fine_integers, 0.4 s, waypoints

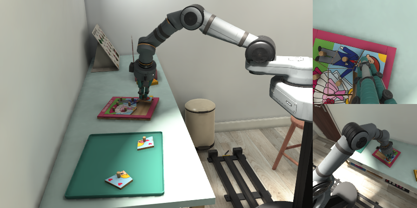R 646 -390 54, 9 -43 -90, -75 -62 22, 13. Base. Camera 689 1094 614, -7 -92 -38, -99 9 -5
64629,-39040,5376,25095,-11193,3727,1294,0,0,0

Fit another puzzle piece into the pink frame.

64643,-39052,4304,25101,-11172,3734,39,0,3,0
